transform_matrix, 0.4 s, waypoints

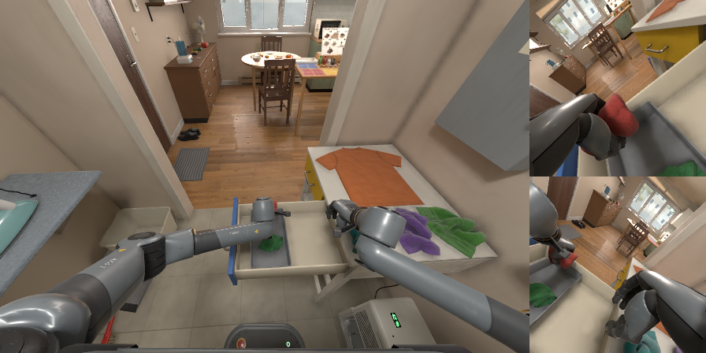R 440 -237 937, 5 1 -100, 100 3 5, 31, tips 17 23 124, 26 71 125, 6 70 125, -15 71 121. L 578 -7 771, 0 0 -100, -100 -5 0, 9, tips 18 -40 121, 25 -65 124, 6 -65 123, -14 -63 121. Base. Head 0 46. Camera 131 0 1478, 70 0 -72, 0 -100 0
right matrix: -0.035 0.998 0.053 0.440 0.999 0.035 0.011 -0.237 0.010 0.053 -0.999 0.937; gripper: 0.031; thumb: 0.017 0.023 0.124; index: 0.026 0.071 0.125; middle: 0.006 0.070 0.125; ring: -0.015 0.071 0.121
left matrix: 0.051 -0.999 -0.002 0.578 -0.999 -0.051 -0.001 -0.007 0.001 0.002 -1.000 0.771; gripper: 0.009; thumb: 0.018 -0.040 0.121; index: 0.025 -0.065 0.124; middle: 0.006 -0.065 0.123; ring: -0.014 -0.063 0.121
base: 0.000 0.000 0.000
head: 0.001 0.799

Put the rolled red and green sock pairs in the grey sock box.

right matrix: -0.035 0.998 0.053 0.440 0.999 0.035 0.011 -0.237 0.010 0.053 -0.999 0.936
left matrix: 0.050 -0.999 -0.002 0.581 -0.999 -0.050 -0.001 -0.014 0.001 0.002 -1.000 0.714; gripper: 0.000; thumb: 0.018 -0.048 0.118; index: 0.024 -0.059 0.122; middle: 0.006 -0.063 0.123; ring: -0.014 -0.063 0.120
